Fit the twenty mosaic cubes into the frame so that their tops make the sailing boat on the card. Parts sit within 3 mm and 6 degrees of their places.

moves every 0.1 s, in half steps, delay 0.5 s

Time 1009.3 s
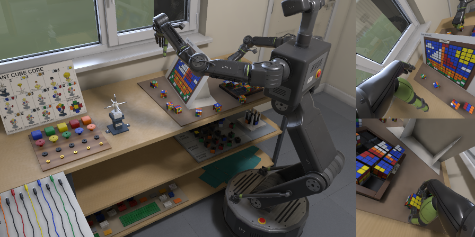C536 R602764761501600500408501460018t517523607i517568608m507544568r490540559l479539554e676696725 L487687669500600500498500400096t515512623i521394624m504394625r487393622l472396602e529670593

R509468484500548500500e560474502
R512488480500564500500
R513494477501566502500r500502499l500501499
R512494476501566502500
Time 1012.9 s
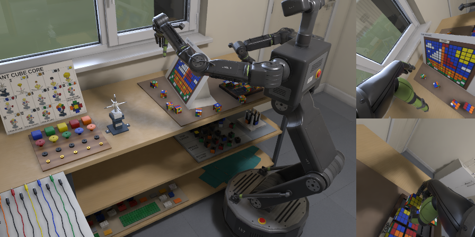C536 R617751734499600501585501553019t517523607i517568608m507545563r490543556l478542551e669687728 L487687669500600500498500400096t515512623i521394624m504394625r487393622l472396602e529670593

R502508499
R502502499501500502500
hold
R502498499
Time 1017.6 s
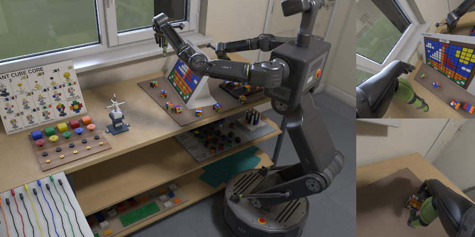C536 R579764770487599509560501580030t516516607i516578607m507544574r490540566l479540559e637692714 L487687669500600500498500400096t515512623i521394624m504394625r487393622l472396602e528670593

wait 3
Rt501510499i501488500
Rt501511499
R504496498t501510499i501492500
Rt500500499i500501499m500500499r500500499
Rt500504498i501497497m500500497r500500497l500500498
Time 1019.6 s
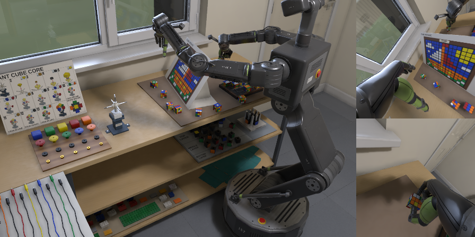C536 R580747767485599508548500587018t517524606i517570607m507544567r490540559l479540554e646682721 L487687669500600500498500400096t515512623i521394624m504394625r487393622l472396602e528670593

R517494459498430501500
R517492459500430500500r500502499
R517494459500430500500
R514494459498430501500e540486499
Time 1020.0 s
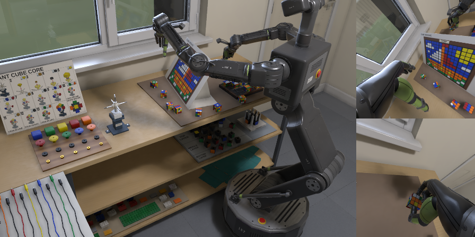C536 R584745758484599500498500600018t517524606i518569608m507544563r490541557l478541552e665679728 L487687669500600500498500400096t515512623i521394624m504394625r487393622l472396602e528670593

R514494459498430501500e531478499
R516494458500430500500e524486499
R517496459500432500500e515494499
R515496460498434501500
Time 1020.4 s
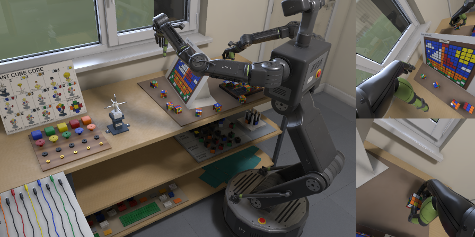C536 R587744749487599491447500585019t517524606i517569607m507545563r490543556l478541551e680677730 L487687669500600500498500400096t515512623i521394624m504394625r487393622l472396602e529670593

R514498459497432499500
R513496457500430500500
R513498457500430500500
R515500456500428500500
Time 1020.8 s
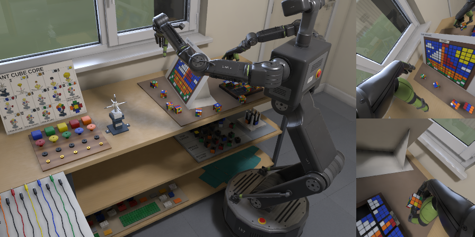C536 R591744739493599485411500546019t517524606i517569607m507545563r490543556l478541551e689673729 L487687669500600500498500400096t515512623i521394624m504394625r487393622l472396602e529670593

R514500454500428500500
R514500454499430498500
R515500456499430498500e455508501
R517502455500430500500e451504501
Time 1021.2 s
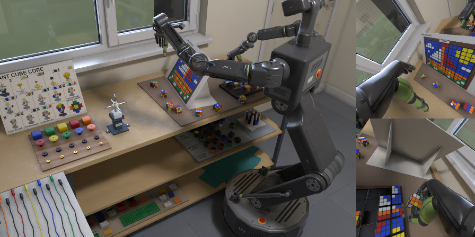C536 R594743731501599483400500496019t517524606i517569607m507545563r490543556l478541551e690675729 L487687669500600500498500400096t515512623i521394624m504394625r487393622l472396602e529670593

R515502456500430500500
R517502455500430500500
R517504455500430500500
R516504453499430498500e444504493
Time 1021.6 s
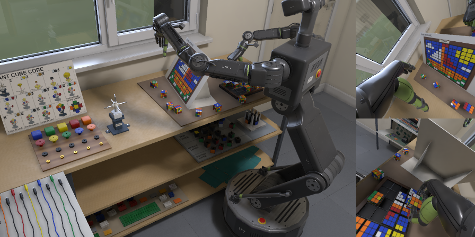C536 R598744721510598486417500445019t517524606i517569607m507545563r490543556l478541551e684680729 L487687669500600500498500400096t515512623i521394624m504394625r487393622l472396602e529670593

R516504453501430497500e442498492
R515504456502430499500
R517506455500432500500
R517504455500434500500
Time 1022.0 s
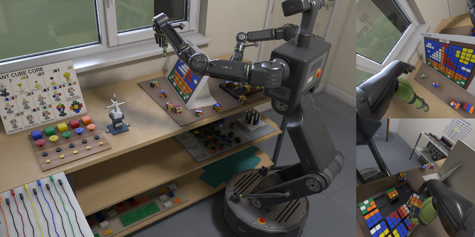C536 R601745712515599493457500410019t517524606i517569607m507545563r490543556l478541551e674681729 L487687669500600500498500400096t515512623i521394624m504394625r487393622l472396602e529670593

R517506459500436500500e455500488
R514510467500448500500
R509516479500470500500
R506516490499486498500
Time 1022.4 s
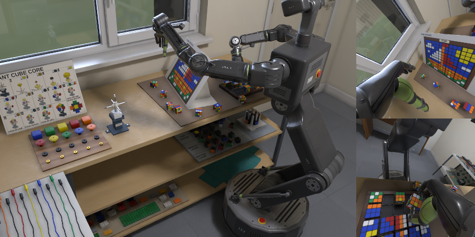C536 R605746702517598502510500400019t517524606i517569607m507545563r490543556l478541551e663682728 L487687669500600500498500400096t515512623i521394624m504394625r487393622l472396602e529670593

hold
hold
hold
hold
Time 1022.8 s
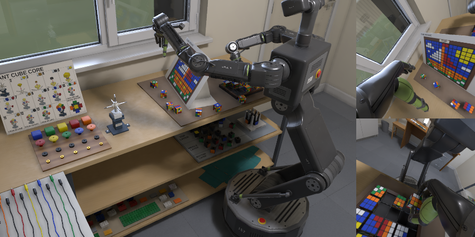C536 R607748695515599509550500414019t517524606i517569607m507545563r490543556l478541551e655682725 L487687669500600500498500400096t515512623i521394624m504394625r487393622l472396602e529670593

hold
hold
R500500500
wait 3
R501508502502500499500
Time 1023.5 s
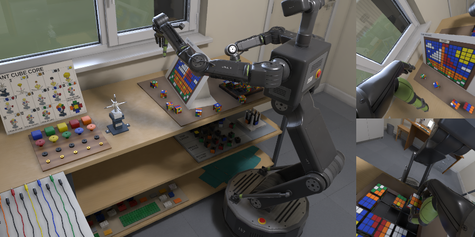C536 R608750694515598509553499415019t517524606i517569607m507545563r490543556l478541551e653684724 L487687669500600500498500400096t515512623i521394624m504394625r487393622l472396602e529670593

R500520504503500496500
R499526503
R501526502
R502528499
R502526499
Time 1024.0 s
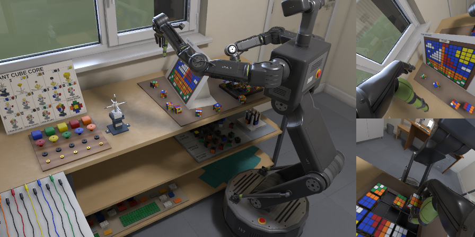C536 R608750694515598509553499415019t517524606i517569607m507545563r490543556l478541551e653684724 L487687669500600500498500400096t515512623i521394624m504394625r487393622l472396602e529670593

R504522498
R504518498
R502512499
R500506500
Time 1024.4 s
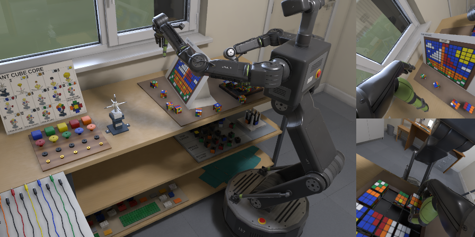C536 R607756695517598510553499415019t517524606i517569607m507545563r490543556l478541551e651687723 L487687669500600500498500400096t515512623i521394624m504394625r487393622l472396602e529670593

hold
hold
Rt500508498i501492497
Rt500503499i500497499
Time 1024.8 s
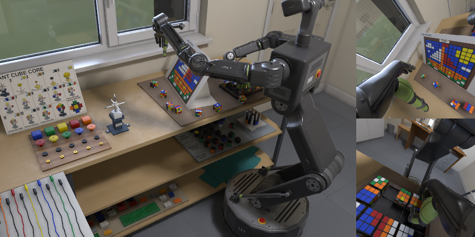C536 R607761695517598510553499415019t517524606i517569607m507545563r490543556l478541551e651690722 L487687669500600500498500400096t515512623i521394624m504394625r487393622l472396602e529670593

Rt500499500i500501500
Rt500496500i500503500
Rt499494500i499505500
Rt499493500i499507500m500499505r500498504l500500503
Rt499496500i499505500m500499506r500499503l500499503
Rm500500506r500498506l501498506
Rm500500506r500499504
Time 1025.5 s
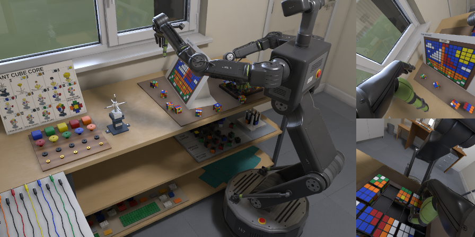C536 R607762695517598510553499415019t517524607i517570608m507545563r490543556l478541551e651690722 L487687669500600500498500400096t515512623i521394624m504394625r487393622l472396602e529670593

Rm500499505r500500504l500500503
R503494501r500500502l500500502
R503468501500502500500m500500502r500500502l500500502e501480506
R502438504500508500500r500500502e507462512
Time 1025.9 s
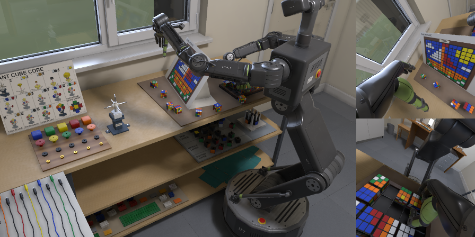C536 R607762695517598510553500415029t516517607i516577608m507544567r490542559l478541553e651690722 L487687669500600500498500400096t515512623i521394624m504394625r487393622l472396602e529670593

R501422515500528500500r500500502
R501416527498550501500r500499501
R502416538498564505500
R503416539498570508500
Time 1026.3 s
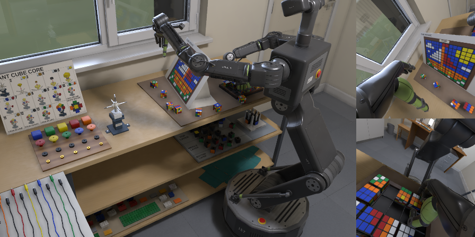C536 R607762695517598510553500415029t516516607i516578608m507543573r490541564l478540558e651690722 L487687669500600500498500400096t515512623i521394624m504394625r487393622l472396602e529670593

R503416539498570510500e579462517
R502416538501570511500
R502416538503572510500
R502418538503572510500
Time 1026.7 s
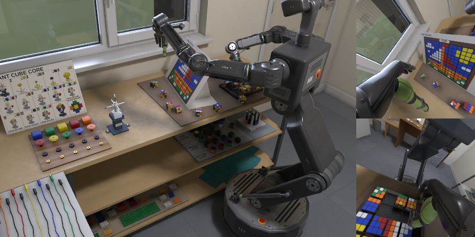C536 R607746698518598506534500406030t516516607i516578608m507544574r490541566l478539559e657682726 L487687669500600500498500400096t515512623i521394624m504394625r487393622l472396602e529670593

R501420536504570507500
R501422536506570506500e563464491
R501422536506572508500
R500422534508572507500
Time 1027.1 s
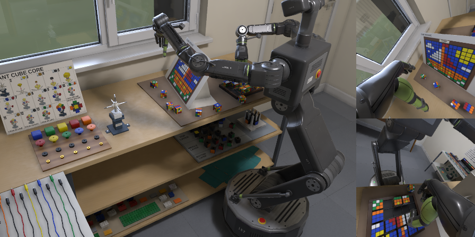C536 R607728707512599498481500402030t516516607i516578608m507544574r490540566l478539559e676674730 L487687669500600500498500400096t515512623i521394624m504394625r487393622l472396602e529671593

R500424534506570503500
R498424535503570501500
R498426535500570500500
R499432532500564500500
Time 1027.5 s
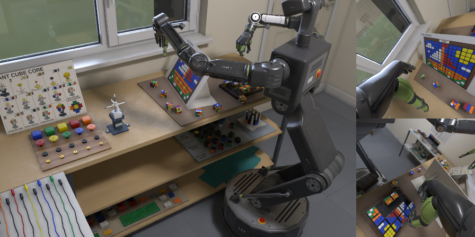C536 R606711715504600497433500426030t516516607i516578608m507544574r490540566l478539559e692667729 L487687669500600500498500400096t515512623i521394624m504394625r487393622l472396602e529670593

R499446523500552500500e500470496
R499462514500538500500
R501478506500520500500
hold
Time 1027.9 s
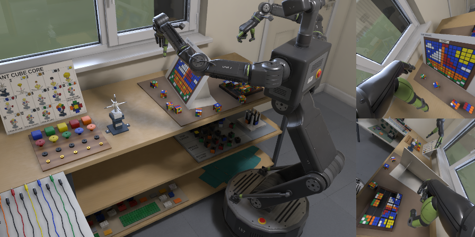C536 R606694724500600500404500472030t516516607i516578608m507544574r490540566l478539559e701661727 L488687669500600500498500400096t515512623i521394624m504394625r487393622l472396602e529670593

hold
hold
hold
hold
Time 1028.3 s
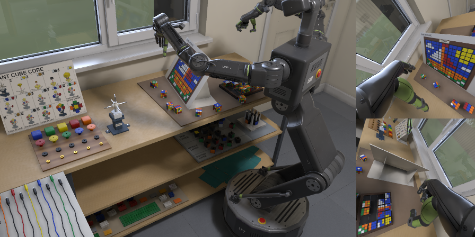C536 R605682730500600500401500512030t516516607i516578608m507544574r490540566l478539559e702655726 L487687669500600500498500400096t515512623i521394624m504394625r487393622l472396602e529670593

R500498496
hold
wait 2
B501503501
B503511506
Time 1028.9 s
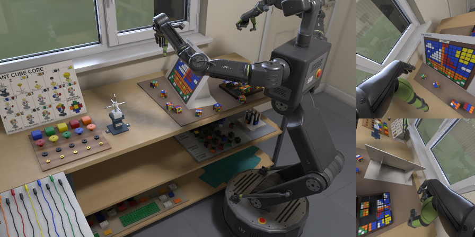C536 R605682730500600500401500514030t516516607i516578608m507544574r490540566l478539559e702655725 L487687669500600500498500400096t515512623i521394624m504394625r487393622l472396602e529670593

B506522512
B509533518
B511542523
B513550528
B515556531
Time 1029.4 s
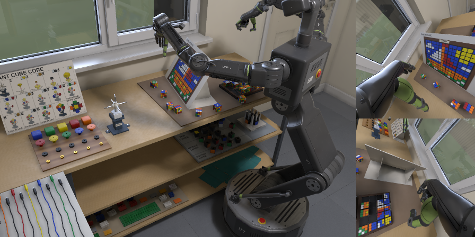C536 R605682730500600500401500514030t516516607i516578608m507544574r490540566l478539559e701655725 L487687669500600500498500400096t515512623i521394624m504394625r487393622l472396602e528670593

B515560532
B515561533
B515559533
B514556531
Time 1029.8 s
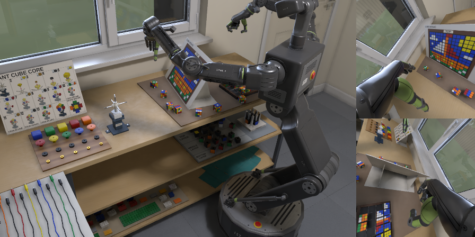C536 R587682720500600500400500509030t516516607i516578608m507544574r490540566l478539559e682655721 L472687653500600500504500400096t515512623i521394624m504394625r487393622l472396602e517670579

B513551528
B511543524
B509533518
B506523512
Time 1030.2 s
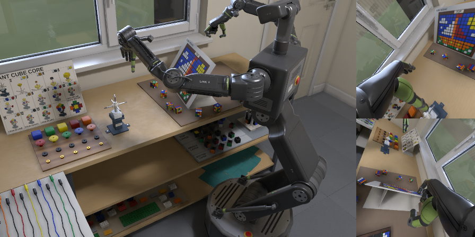C536 R553682698500600500400500499030t516516607i516578608m507544574r490540566l478539559e649655708 L446687620500600500513500401096t515512623i521394624m504394625r487393622l472396602e498670551

B503512506
R507500505 B503505504
B506509507
B512520512
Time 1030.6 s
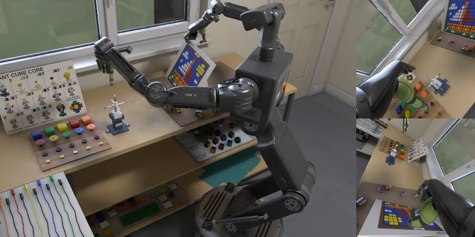C536 R525682676501600500400501490030t516516607i516578608m507544574r490540566l478539559e621655695 L425688588500600501522501402096t515512623i521394624m504394625r487393622l472396602e484670525

B518531518
B523540524
B527548529
B530552532
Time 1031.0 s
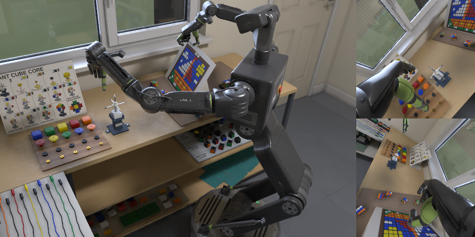C536 R518682669500600500401500488030t516516607i516578608m507544574r490540566l478539559e613655691 L420687579500600501525501403096t515512623i521394624m504394625r487393622l472396602e480670518

B531554533
B530555533
B530554532
B528550531
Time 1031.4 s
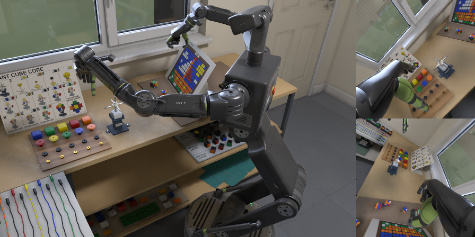C536 R500682658500600500402500483030t516516607i516578608m507544574r490540566l478539559e592655684 L408687563500600500530500405096t515512623i521394624m504394625r487393622l472396602e470670504

B525544528
B521537523
B516528517
B510518510
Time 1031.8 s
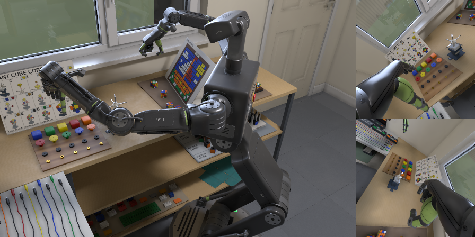C536 R468682633501600500404500473030t516516607i516578608m507544574r490540566l478539559e558655668 L385687529500600500539500408096t515512623i521394624m504394625r487393622l472396602e453670476

B505507504
hold
hold
hold
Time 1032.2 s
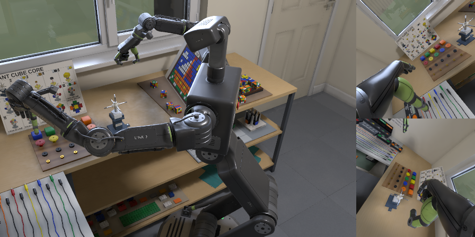C536 R442682608501600500407501464030t516516607i516578608m507544574r490540566l478539559e530655652 L369688497500600501547501412096t515512623i521394624m504394625r487393622l472396602e442671452

hold
hold
hold
hold
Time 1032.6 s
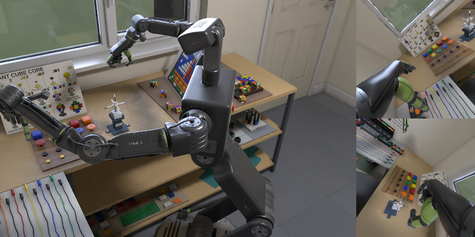C536 R438682603500600500407500463030t516516607i516578608m507544574r490540566l478539559e524655648 L366687491500600501549501413096t515512623i521394624m504394625r487393622l472396602e439671446

hold
hold
R509514529500508500500
R516530560500518500500
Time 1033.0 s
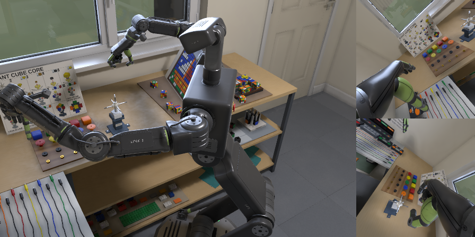C536 R437682603500600500407500463030t516516607i516578608m507544574r490540566l478539559e523655648 L366687491500600500549500413096t515512623i521394624m504394625r487393622l472396602e439670447

R524544587500524500500
R526554604500528500500
R528560612500532500500
R528560612500532500500
